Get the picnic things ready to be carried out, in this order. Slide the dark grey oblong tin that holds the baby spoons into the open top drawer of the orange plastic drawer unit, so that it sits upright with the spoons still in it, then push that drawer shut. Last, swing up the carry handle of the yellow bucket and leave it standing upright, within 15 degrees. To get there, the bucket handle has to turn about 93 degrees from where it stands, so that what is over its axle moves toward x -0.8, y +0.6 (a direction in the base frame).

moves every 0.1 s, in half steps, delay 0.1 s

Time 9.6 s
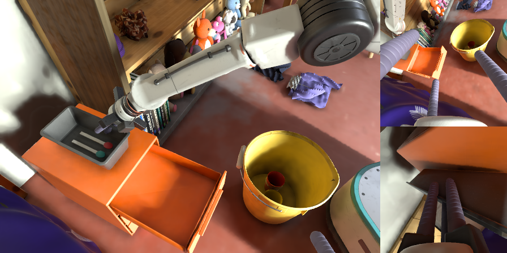C551 R426646363427568506567574492018e558554346 L543597264494544589597523495116e621509179

R507476498
R516458494
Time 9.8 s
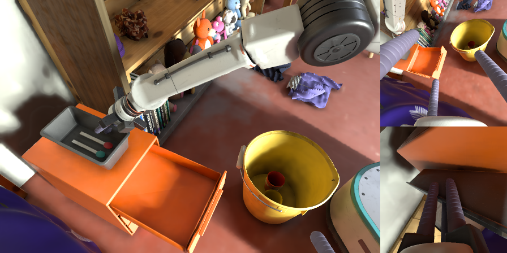C551 R427645363427568506567574492018e558552346 L543597264494544589597523495116e621509179

R533450483
R552456473498500500500
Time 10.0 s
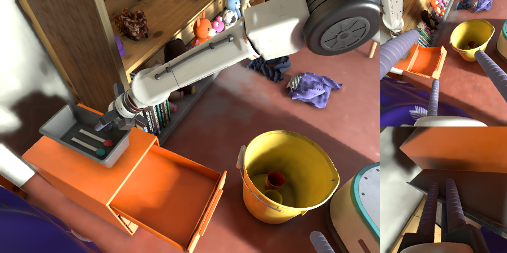C551 R430640361427568506567574492018e559543346 L543597264494544589597523495116e621509179

R566464464497500497500
R576478459
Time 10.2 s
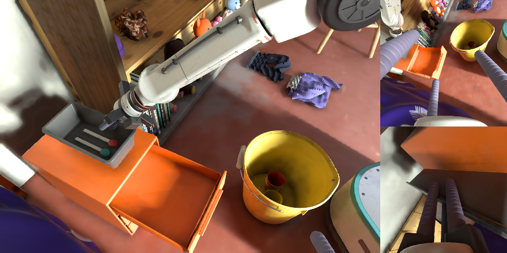C551 R437637357427568505568573491018e562533348 L543597264494544589597523495116e621509179

R585486453497500497500
R591488448497500495500
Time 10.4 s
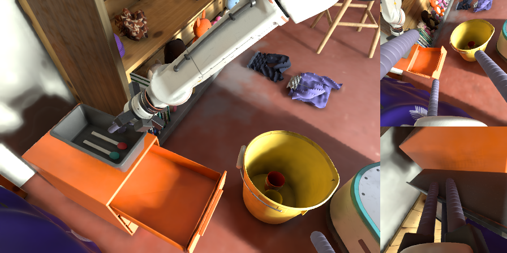C551 R447636352428569505569572491018e565524351 L543597264494544589597523495116e621509179

R591488448495500495500
R593490448495500495500
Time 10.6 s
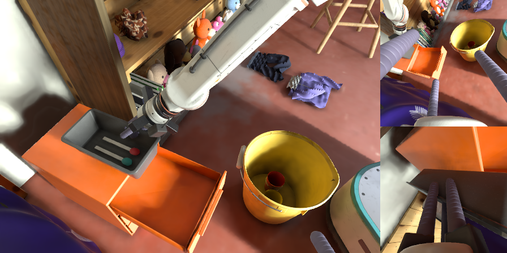C551 R457634347429571504570571490018e568517352 L543597264494544589597523495116e621509179

R593494448494500492500
R595496447493500488500
